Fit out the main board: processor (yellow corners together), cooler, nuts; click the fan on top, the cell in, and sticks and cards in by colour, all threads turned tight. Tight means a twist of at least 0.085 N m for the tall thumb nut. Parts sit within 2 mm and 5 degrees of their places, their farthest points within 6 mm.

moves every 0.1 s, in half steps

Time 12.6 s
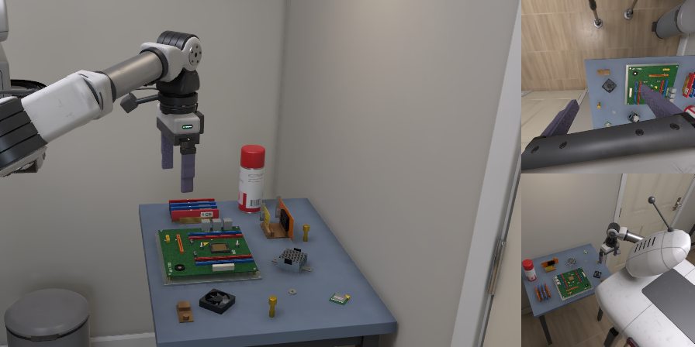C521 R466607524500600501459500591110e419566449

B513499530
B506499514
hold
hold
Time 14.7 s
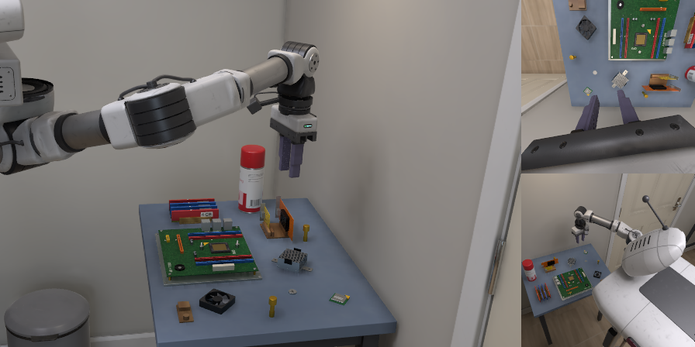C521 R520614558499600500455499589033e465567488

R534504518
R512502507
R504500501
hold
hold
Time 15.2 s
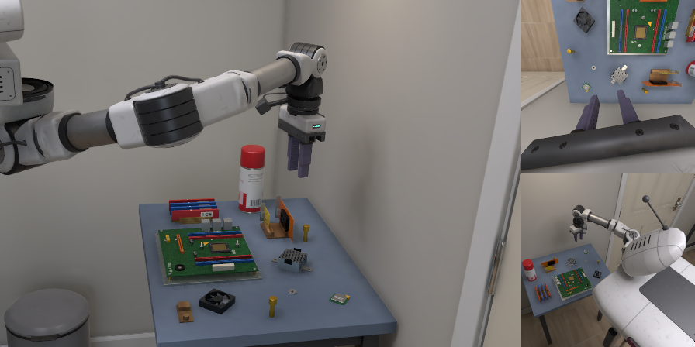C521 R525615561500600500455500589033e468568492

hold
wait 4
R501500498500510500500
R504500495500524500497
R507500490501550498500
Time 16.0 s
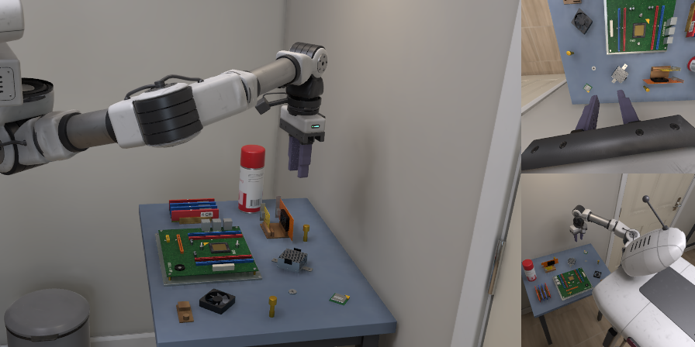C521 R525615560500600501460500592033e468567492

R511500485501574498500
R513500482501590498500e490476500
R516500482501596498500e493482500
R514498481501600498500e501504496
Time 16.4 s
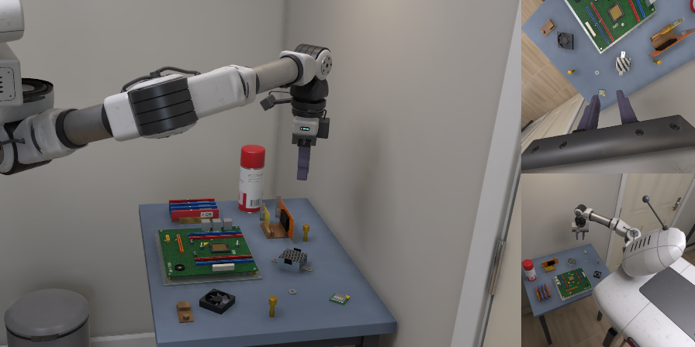C521 R528615557501600501523499597030e466564491

R514500481501600498500
R514500481500600500500
R514498481500600500500e498498499
R513500482501600498500e501510496
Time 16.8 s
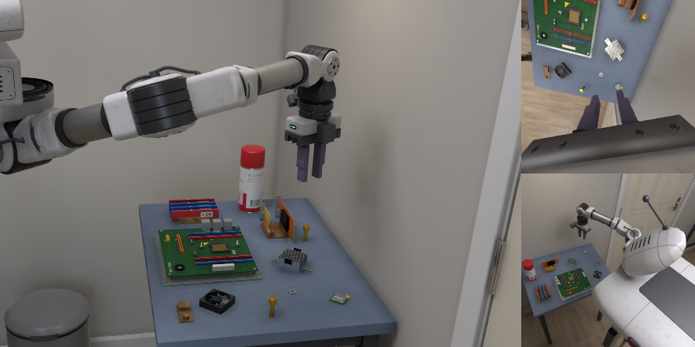C521 R530615553501600500577499564030e466564490

R514502481501600498500e498504496
R514500481501600498500
R514498481501598498500
R514500481501598498500e502508497
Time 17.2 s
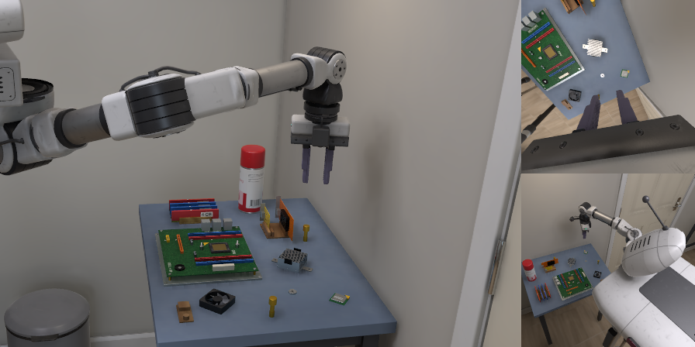C521 R534615549501600501599499488030e465563490

R514502481500600500500e504510498
R516510482500600500500
R517520483501600498500
R523550482501600498500
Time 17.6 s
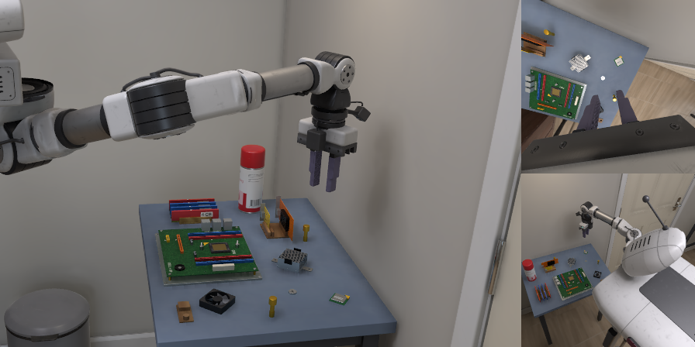C521 R537617545501600500566500425030e465564490

R527578483501600498500
R529592484500600500500
R529592484501598498500
R528594486501594498500
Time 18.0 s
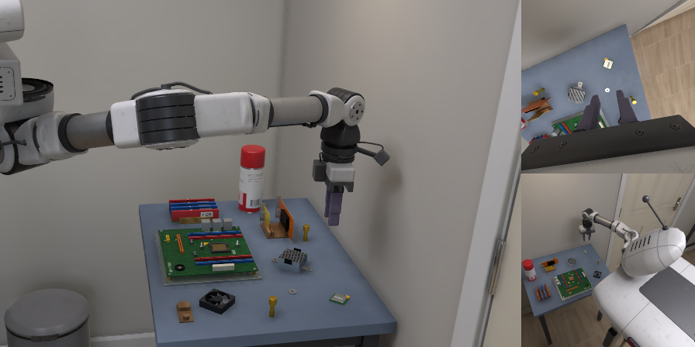C521 R543635542500600501499501400030e468570491

R529594487501586498500
R525594493500562500500
R520592497500534500500
R517590500500514497500
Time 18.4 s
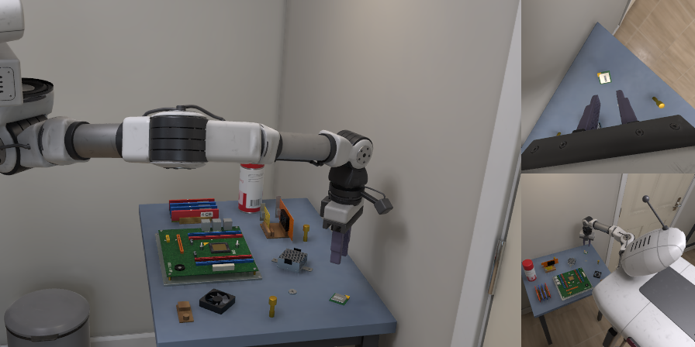C521 R548652540500600501456501410030e472579494

R514586501
R510566500
R505542504500500500500
R502520501
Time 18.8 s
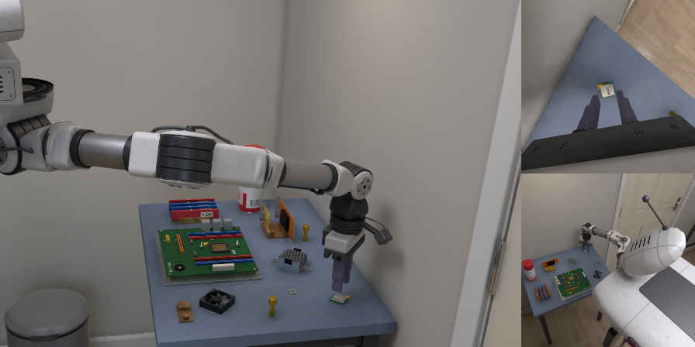C521 R550669540500600501452501412030e475587496

hold
hold
hold
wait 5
R502510501500498500500
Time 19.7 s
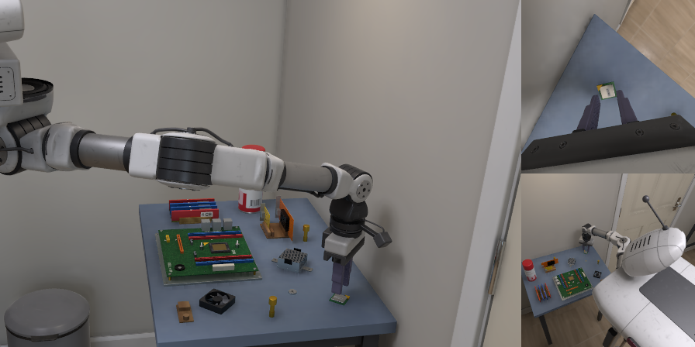C521 R550670540500600501452501412030e475588496

R502518501
R502528501499498502500
R502528501
R502522501
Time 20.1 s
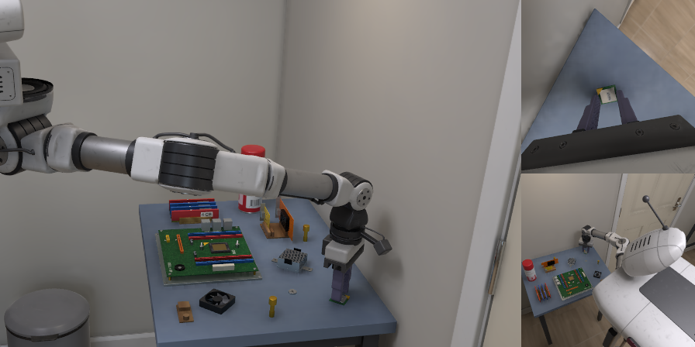C521 R551674541500600501454501411030e476591497

R500512500
hold
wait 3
R500500500500500500497
hold
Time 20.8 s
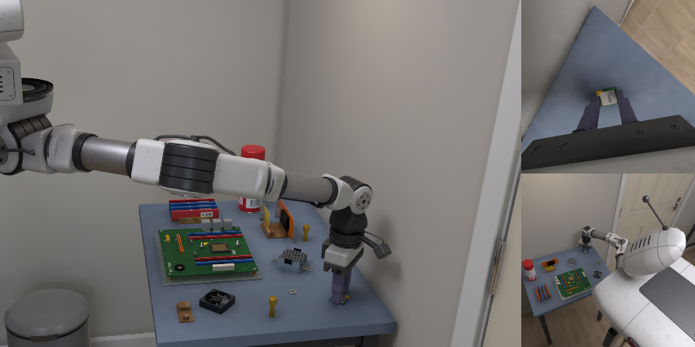C521 R551676541500600501454501411030e476592497

hold
R500502500500500500497
hold
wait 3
R500488500
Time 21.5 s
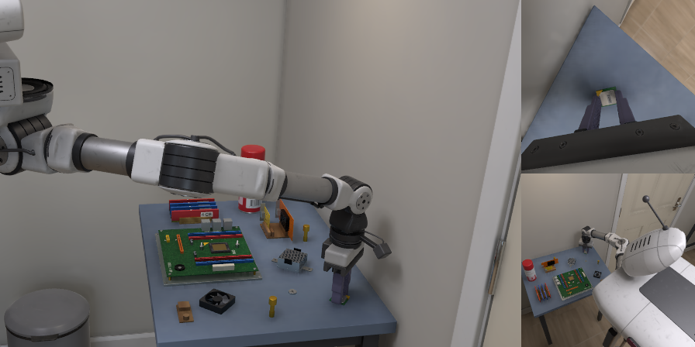C521 R551676541500600501454501411026e476592497

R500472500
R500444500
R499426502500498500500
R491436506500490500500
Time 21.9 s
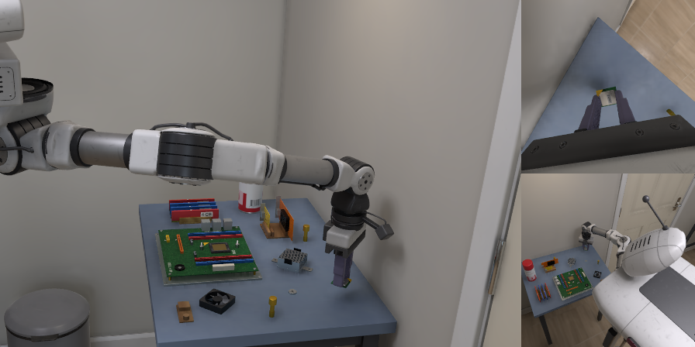C521 R550664541500600501455501411026e475586496

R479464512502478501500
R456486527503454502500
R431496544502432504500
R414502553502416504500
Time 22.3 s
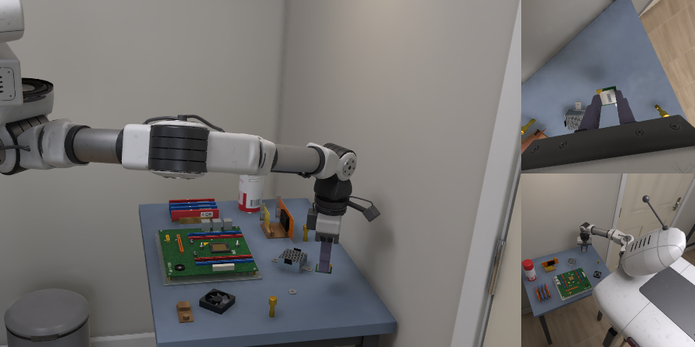C521 R539661548499600502492502400024e472582492

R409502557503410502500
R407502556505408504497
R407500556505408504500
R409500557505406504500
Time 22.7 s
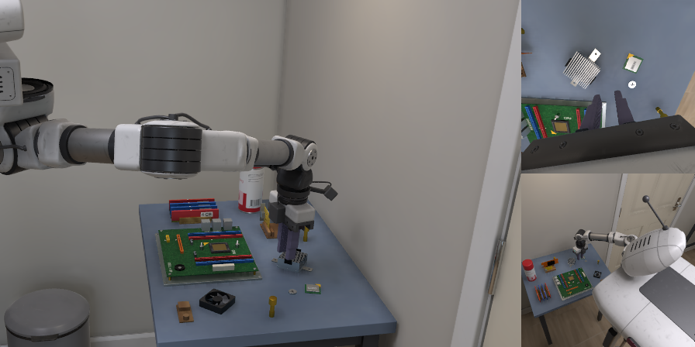C521 R519661559497600503556505417021e470580488

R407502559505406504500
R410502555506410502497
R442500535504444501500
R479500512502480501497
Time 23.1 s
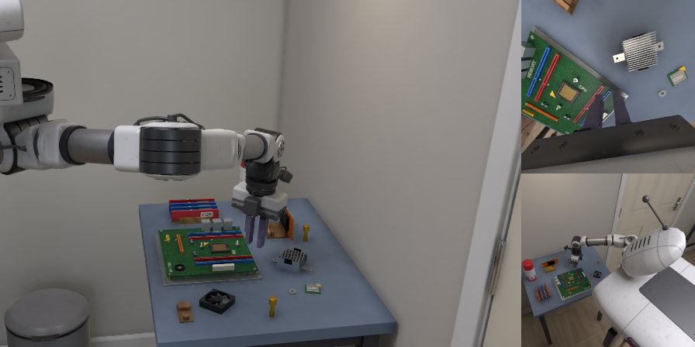C521 R504661568495600504590506456015e469581488

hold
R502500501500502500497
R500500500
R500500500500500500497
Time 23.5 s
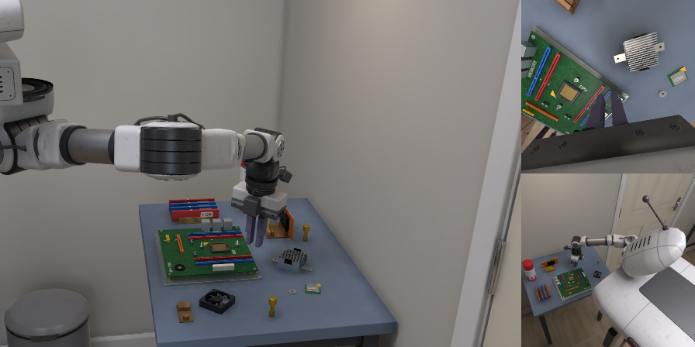C521 R504661569495600504589506456012e470581488

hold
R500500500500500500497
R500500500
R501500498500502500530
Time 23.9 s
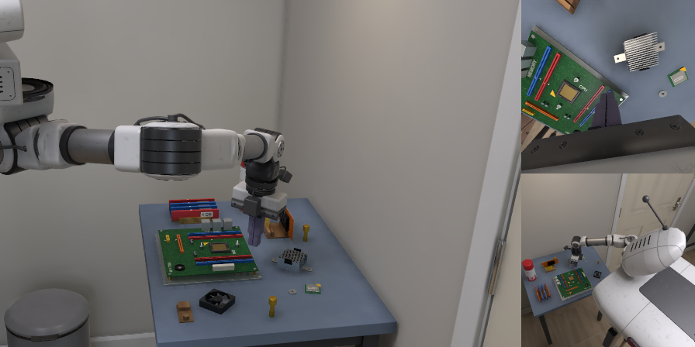C521 R504661569495600504589506456000e470581488

R508502496500508500500
R518504489500520500500
R541510475497542500500
R562514463497562500500
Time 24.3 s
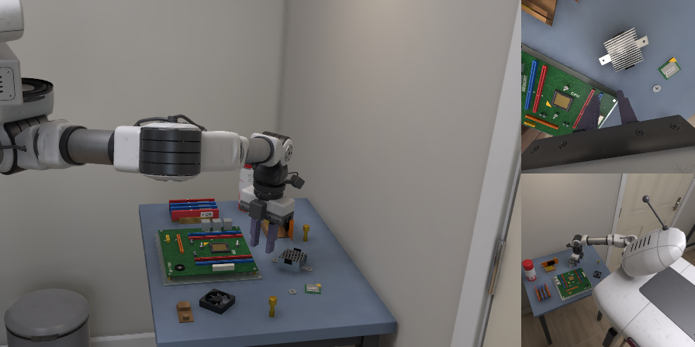C521 R511663565495600504578506437030e469581487

R575518456497576498500
R580518452497584498500
R582518449497586498500
R580518452495582496500
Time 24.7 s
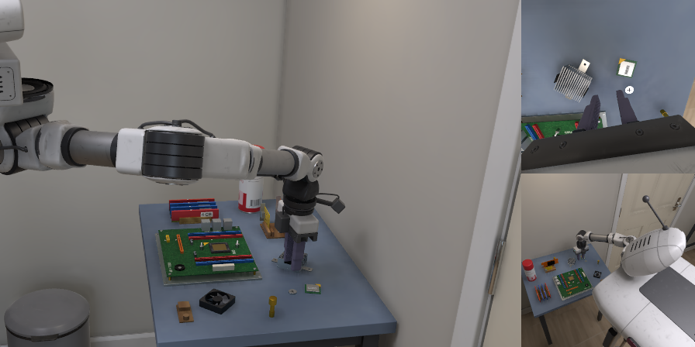C521 R528667555497600504528504404030e470583488

R568516458495570496500
R552512469497554498500
R530512482497532498500
R512512494498514499500
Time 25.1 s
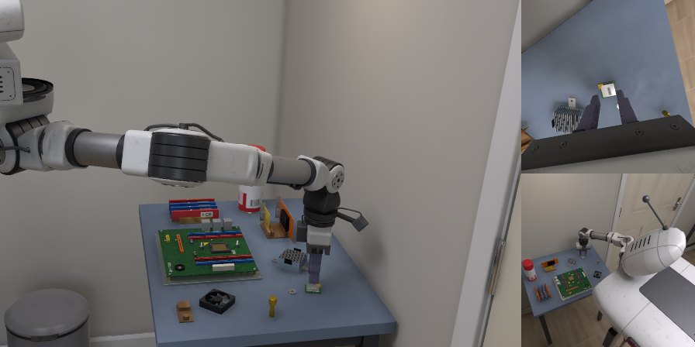C521 R537670549499600502494501400030e472585491

R503508500
hold
hold
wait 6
R500508500
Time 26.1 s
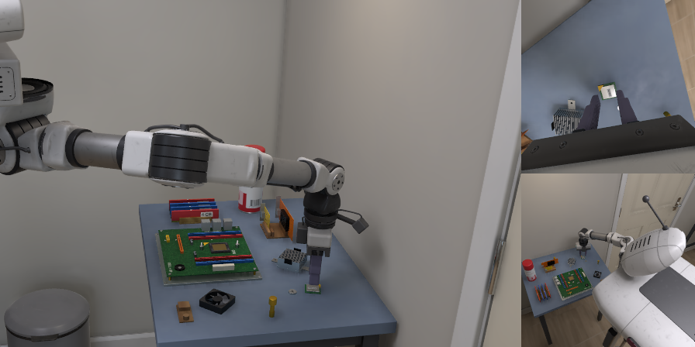C521 R537670549499600502494502400030e473585492

R500518500501498498500
R498526499
R500528497
R500520500498500499500
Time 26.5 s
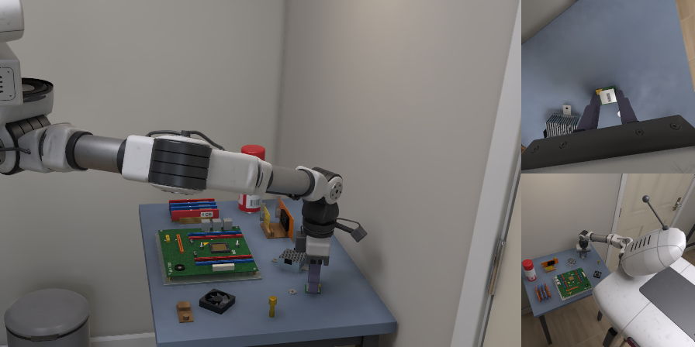C521 R537676549500600502494502400030e473588491

R502510501
hold
R500502500
hold
hold
R500502500500500500497
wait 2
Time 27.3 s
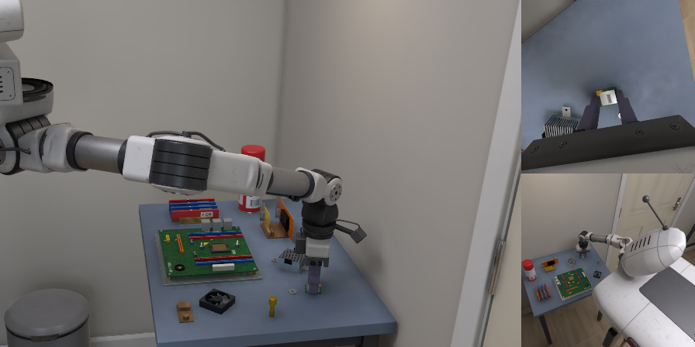C521 R537676549500600502494502400030e473588492

hold
R500502500500500500497
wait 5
R500490500
R498474499
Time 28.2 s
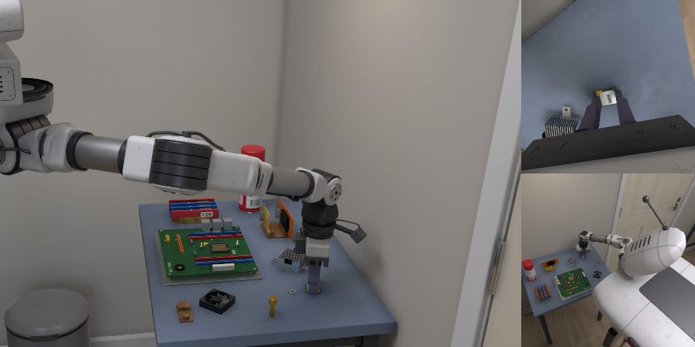C521 R537676549500600502494502400026e473588492

R500446500
R499428502
R492438504500492500500
R483462510500482503500
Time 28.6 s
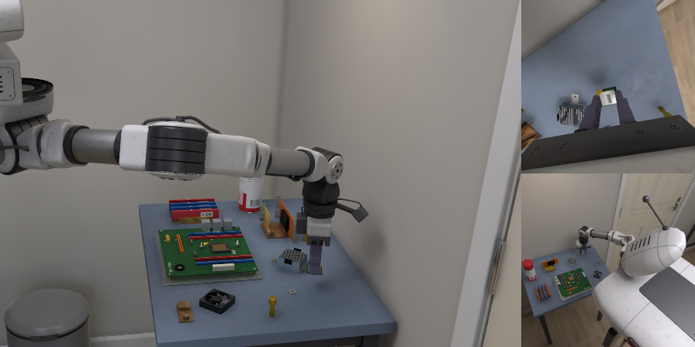C521 R536663549500600502497502400026e471581491

R459484525502458504500
R436494540502434504500
R419500550503420502500
R414502553505412504500
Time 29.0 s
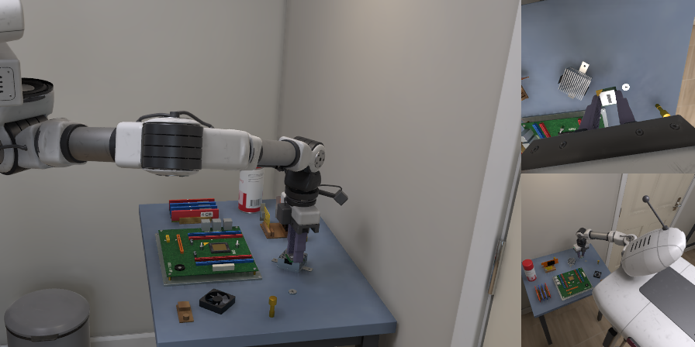C521 R524661557498600503538503408026e470579488

R411500554505410504500
R411500554506410502500
R411500554506410502500
R411500554506410502500
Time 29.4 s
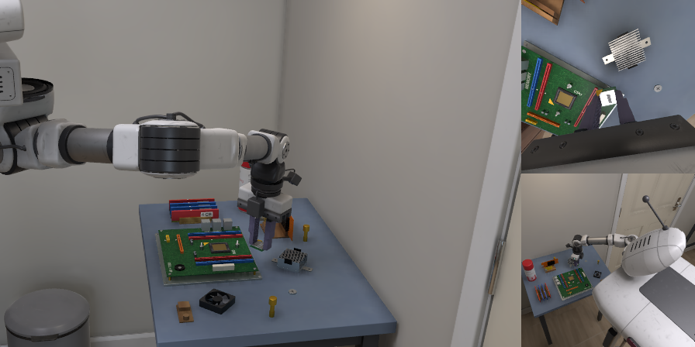C521 R508661567496600504583506444026e469580487

R413500555506410502500
R417502553507414500500
R431514544507428500500
R448526531506448502500
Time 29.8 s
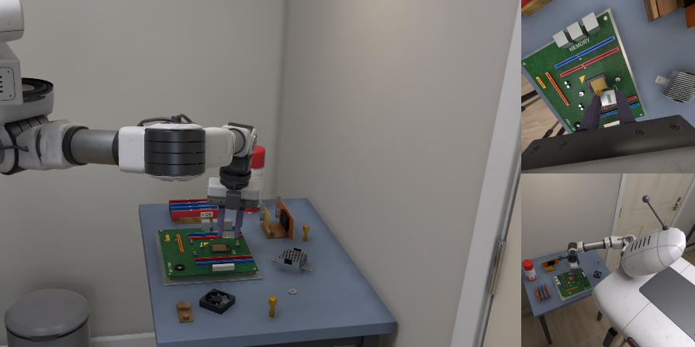C521 R488662579493600506599506510026e471582490

R470532518504472501500
R488528506502490501500
R497516500500498500500
hold
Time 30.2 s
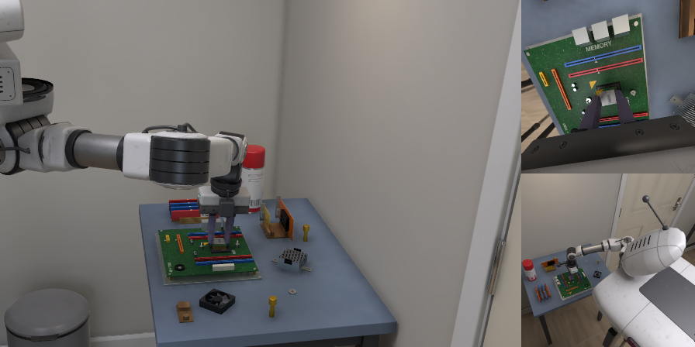C521 R484667581492599507597506523026e473586492

hold
hold
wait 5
R502508501
R503514500502500501500
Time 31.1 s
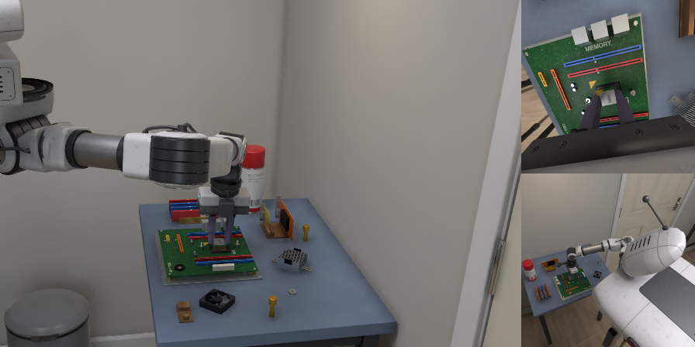C521 R484667581492600506597506523026e473586492

R501512498
R501508498
R503504500
R504502498
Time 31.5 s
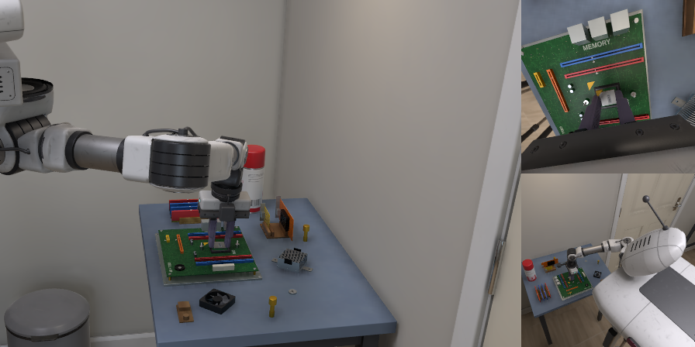C521 R485669581492599507597506523026e473587491

R505502496
R505502496
hold
hold
R505504496498500496500e500504497
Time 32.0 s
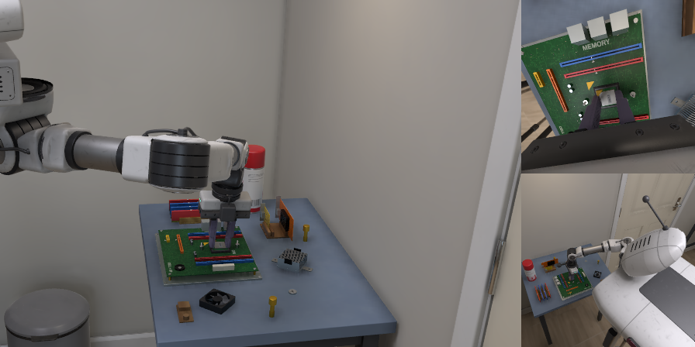C521 R485669581492599507597506523026e473587491

R505504496494500491500
R505506496494502488500
R504506498493502490500
hold
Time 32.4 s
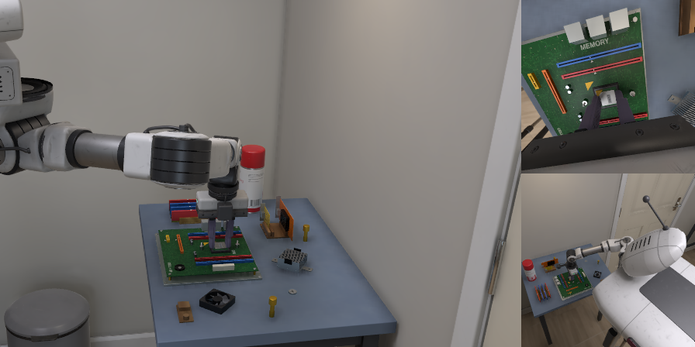C521 R485670581498600504597501523026e473586492

R504504498497500498500
hold
hold
R502504497
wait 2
R503502500
R504502501
R503502502
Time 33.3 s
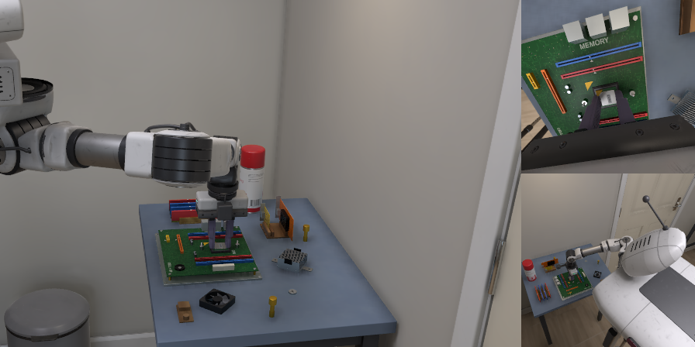C521 R485670580498600503597501523026e473586493

R502502504
hold
R500502503
R499502502
R497502500
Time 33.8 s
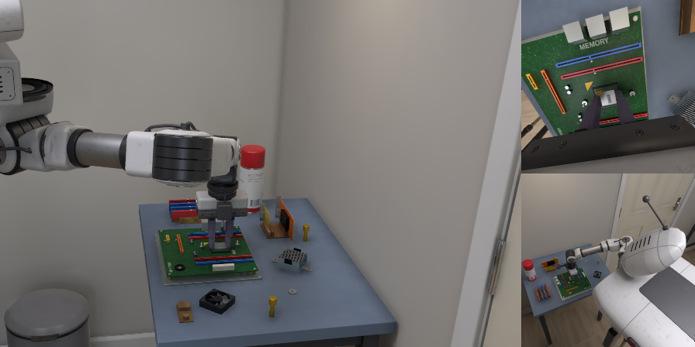C521 R485670581499600503597501523026e473585493

hold
R498502499
R500502497
hold
R502502497
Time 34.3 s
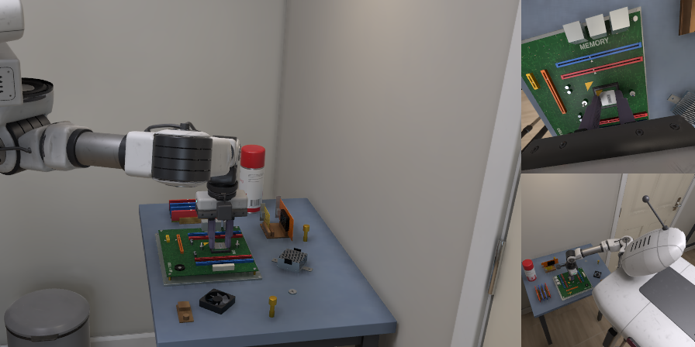C521 R485670580499600503597500523026e473585493

hold
R503502500
hold
R502502501
R502504501
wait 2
R502498501
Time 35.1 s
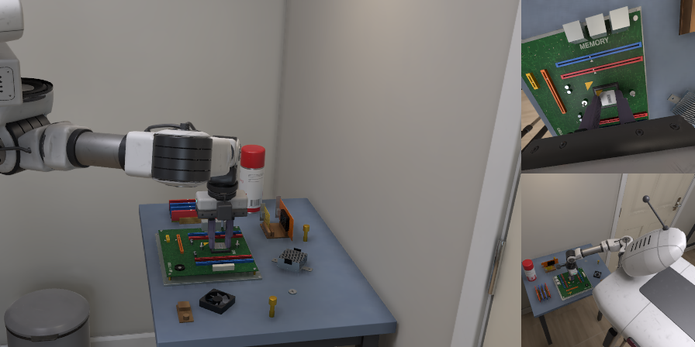C521 R485670580499600503597500523026e473585493

R502490501
R500484500
R500482500
R500486500502500501500
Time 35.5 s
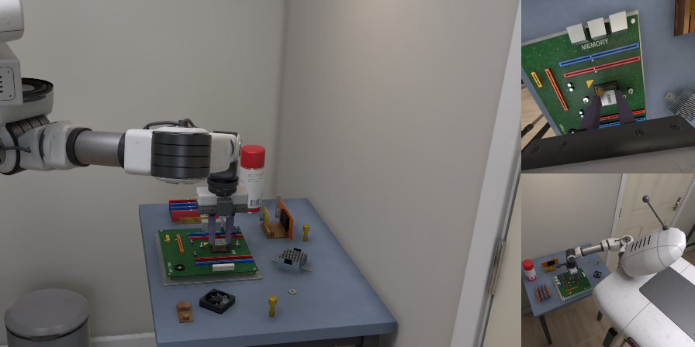C521 R485667580499600503597500523026e473584493

R499494502502500504500
R497500500506500509500
R498504503506500512500
R499504502506500509500
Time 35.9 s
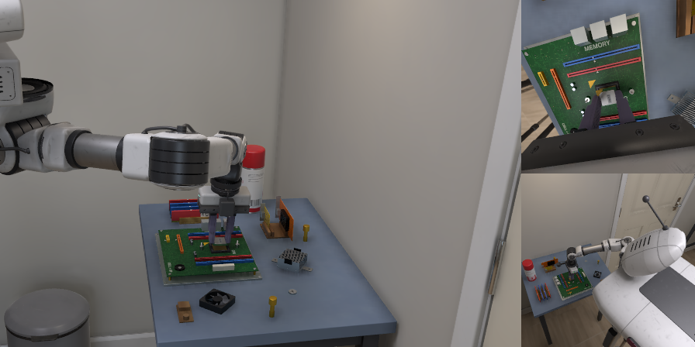C521 R485667581492599507597506523026e472586491

hold
hold
hold
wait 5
R498508499
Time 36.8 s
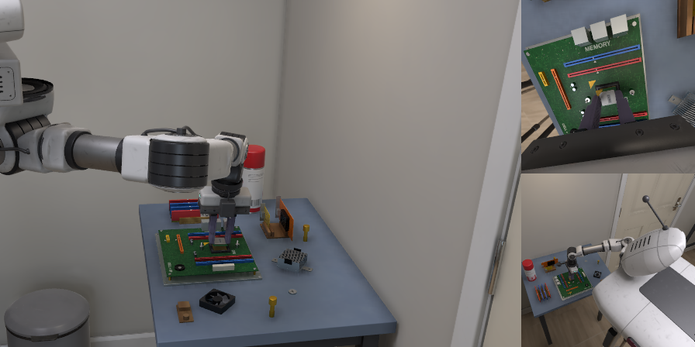C521 R485667581492599508597506523026e472587491

R497514500
R497516500
R500510500
R502504497
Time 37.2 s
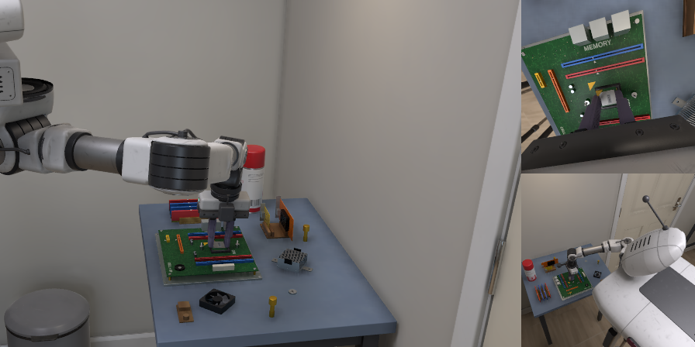C521 R484669581492599508597506523026e472588491

R505504496
R506504495
hold
R507504498
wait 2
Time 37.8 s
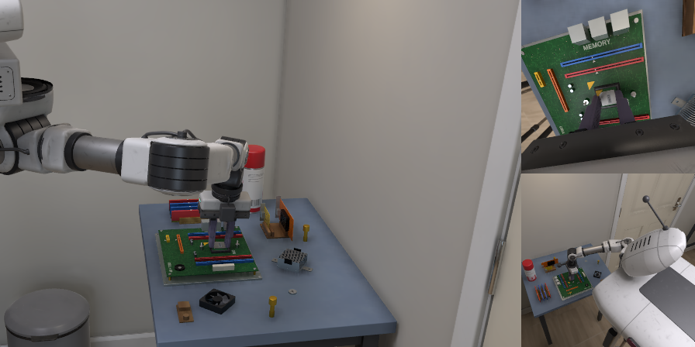C521 R484669581491599508597507523026e472588491

R505504496
hold
R505504496496502495500
R505504496494502491500
R505506496494500488500
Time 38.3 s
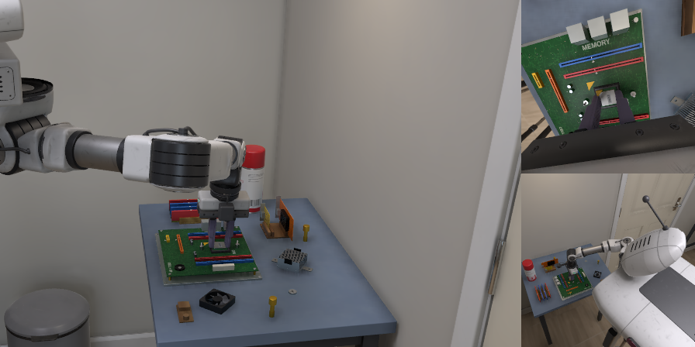C521 R485669581495600506597504523026e473587492

R504506498494500488500
hold
R501504498
hold
hold
R500502500500500500507
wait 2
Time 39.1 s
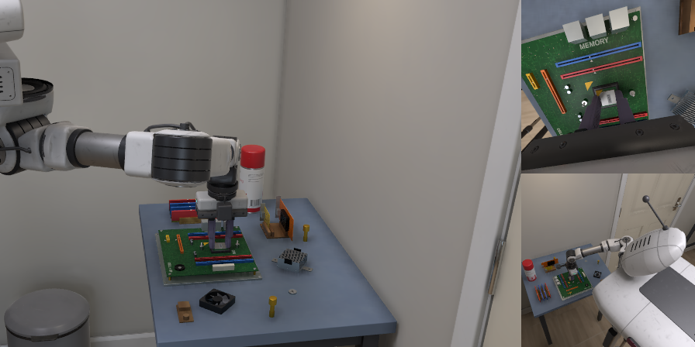C521 R485670580499600504597500523026e473585493

R500500500
hold
hold
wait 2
R498484499
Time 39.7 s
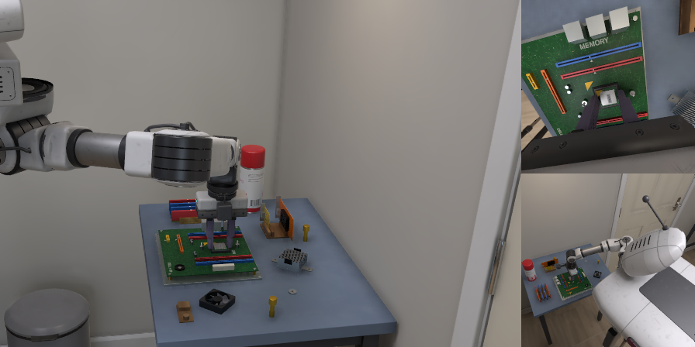C521 R485670580499600504597500523033e473585493

R501468498500498500537
R511462498498492499500
R528468496498482499500
R564482490500460500500
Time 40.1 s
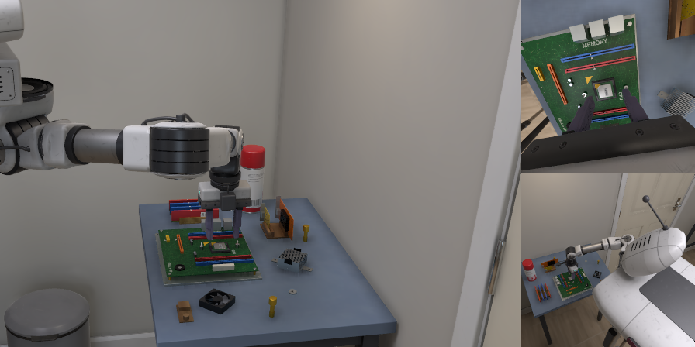C521 R487663580499600503596500529058e472582492

R602492483500438500500
R624498479498424499500
R628498477498418499500
R620500479498422499500
